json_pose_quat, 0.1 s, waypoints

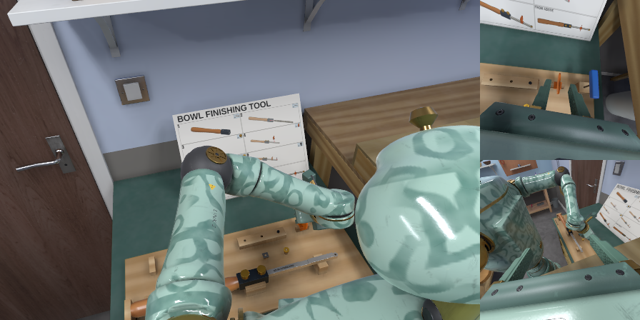R 310 -269 1269, 1 91 -41, 100 1 4, 110. L 512 -7 974, 63 8 -77, 11 -99 -1, 34. Base. Camera -77 180 1664, 77 -2 -64, -5 -100 -3
{"right": {"position": [0.310, -0.269, 1.269], "rotation": [0.376, -0.583, -0.603, -0.395], "gripper": 0.110}, "left": {"position": [0.512, -0.007, 0.974], "rotation": [0.022, -0.940, -0.052, -0.336], "gripper": 0.034}, "base": [0.000, 0.000, 0.000]}

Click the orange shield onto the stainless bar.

{"right": {"position": [0.309, -0.269, 1.269], "rotation": [0.376, -0.583, -0.602, -0.397]}, "left": {"position": [0.515, -0.010, 0.966], "rotation": [0.036, -0.929, -0.104, -0.352]}}
